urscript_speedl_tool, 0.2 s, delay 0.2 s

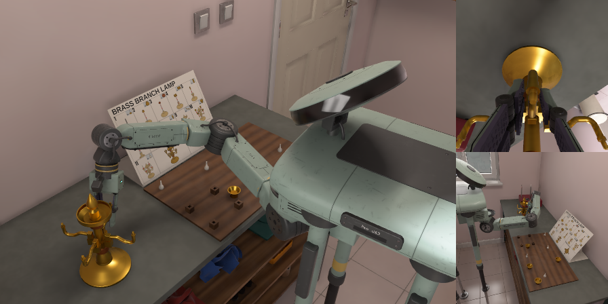R -337 948 949, -5 93 -37, 99 0 -14, 21. Base. Camera 1903, 1 59 81, 100 -2 0

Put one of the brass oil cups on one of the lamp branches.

speedl(in_tool([0.011, 0.000, -0.016, 0.00, 0.00, 0.00]), a=5)
rq_move(196)
set_base([0.000, 0.000, 0.00])
